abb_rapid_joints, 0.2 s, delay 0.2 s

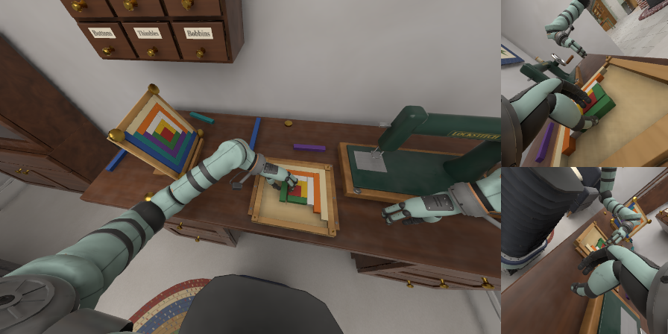R joints 21 83 -13 117 136 -80 -40, 399 -306 76, 0 0 -100, 0 100 0, 26, tips 13 20 104, 20 59 105, 6 59 105. L joints 45 27 -32 99 101 -75 -24, 471 -25 30, 0 -36 -93, 0 93 -36, 25, tips 13 -20 104, 20 -58 105, 5 -59 105. Torso joints 168. Base. Head 11 41. Camera 201 8 514, 56 15 -81, 19 -98 -5
T_ROB_R: MoveAbsJ [20.7,83.3,-13.2,116.6,136.1,-80.5,-40.4], vmax, fine, tool0;
T_ROB_R: g_MoveTo 25.6;
T_ROB_R: Set_thumb [12.7,20.5,104.2];
T_ROB_R: Set_index [20.4,58.9,105.2];
T_ROB_R: Set_middle [5.7,58.5,105.1];
T_ROB_L: MoveAbsJ [44.7,27.1,-32.4,99.4,100.6,-74.8,-24.1], vmax, fine, tool0;
T_ROB_L: g_MoveTo 25.5;
T_ROB_L: Set_thumb [12.7,-20.2,104.4];
T_ROB_L: Set_index [20.0,-57.9,105.3];
T_ROB_L: Set_middle [5.1,-58.6,105.2];
Set_torso [168.0];
Set_base [0.0,0.0,0.0];
Set_head [11.5,41.4];

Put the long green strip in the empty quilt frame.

T_ROB_R: MoveAbsJ [20.7,83.3,-13.2,116.6,136.1,-80.5,-40.3], vmax, fine, tool0;
T_ROB_R: Set_thumb [12.4,20.7,104.3];
T_ROB_R: Set_index [20.3,57.8,105.2];
T_ROB_R: Set_middle [5.6,57.7,105.1];
T_ROB_L: MoveAbsJ [45.4,26.8,-32.7,99.1,100.4,-74.7,-23.7], vmax, fine, tool0;
T_ROB_L: g_MoveTo 25.0;
T_ROB_L: Set_thumb [12.9,-20.0,104.4];
T_ROB_L: Set_index [19.5,-57.8,105.2];
T_ROB_L: Set_middle [5.1,-58.4,105.1];
Set_base [0.0,0.1,0.0];
